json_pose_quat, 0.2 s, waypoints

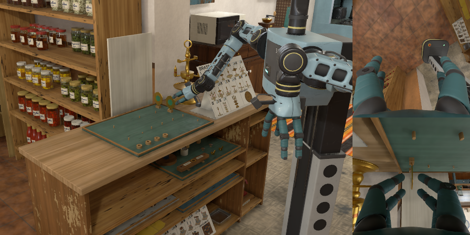R 371 -624 98, 54 -61 -58, 75 66 0, 25, tips 19 -20 131, 19 21 131, -19 21 131, -19 -20 131. L 263 429 335, 0 0 -100, 0 -100 0, 112, tips 19 66 131, 19 -66 131, -19 -66 131, -19 66 131. Base. Camera 665 1255 751, -14 -92 -37, -99 14 1
{"right": {"position": [0.371, -0.624, 0.098], "rotation": [0.419, 0.368, 0.808, -0.189], "gripper": 0.025, "thumb": [0.019, -0.020, 0.131], "index": [0.019, 0.021, 0.131], "middle": [-0.019, 0.021, 0.131], "ring": [-0.019, -0.020, 0.131]}, "left": {"position": [0.263, 0.429, 0.335], "rotation": [0.000, 1.000, 0.000, -0.001], "gripper": 0.112, "thumb": [0.019, 0.066, 0.131], "index": [0.019, -0.066, 0.131], "middle": [-0.019, -0.066, 0.131], "ring": [-0.019, 0.066, 0.131]}, "base": [0.000, 0.000, 0.000]}

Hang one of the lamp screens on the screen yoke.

{"right": {"position": [0.386, -0.639, 0.082], "rotation": [0.417, 0.368, 0.809, -0.189], "gripper": 0.018, "thumb": [0.019, -0.016, 0.131], "index": [0.019, 0.017, 0.131], "middle": [-0.019, 0.016, 0.131], "ring": [-0.019, -0.016, 0.131]}, "left": {"position": [0.263, 0.428, 0.335]}, "base": [0.000, 0.001, 0.000]}
